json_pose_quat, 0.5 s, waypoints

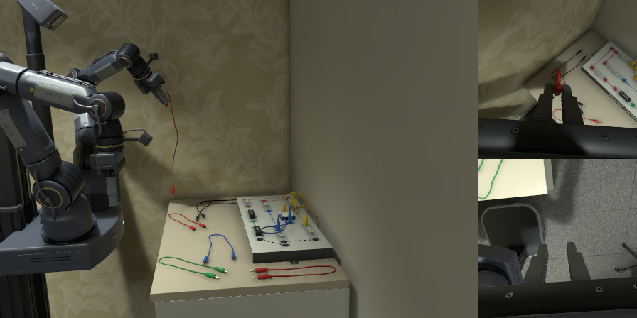R 247 -390 1066, 0 0 -100, 0 -100 0, 25. L 326 295 1252, 48 44 -76, 67 -74 0, 11. Base. Camera 463 -1474 1371, 8 98 -20, 100 -9 -3
{"right": {"position": [0.247, -0.390, 1.066], "rotation": [0.001, 1.000, -0.001, 0.001], "gripper": 0.025}, "left": {"position": [0.326, 0.295, 1.252], "rotation": [0.124, -0.875, -0.340, -0.323], "gripper": 0.011}, "base": [0.000, 0.000, 0.000]}

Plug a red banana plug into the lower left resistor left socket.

{"right": {"position": [0.247, -0.390, 1.067], "rotation": [-0.001, 1.000, -0.001, 0.006]}, "left": {"position": [0.374, 0.261, 1.192], "rotation": [0.160, -0.827, -0.445, -0.304], "gripper": 0.000}}
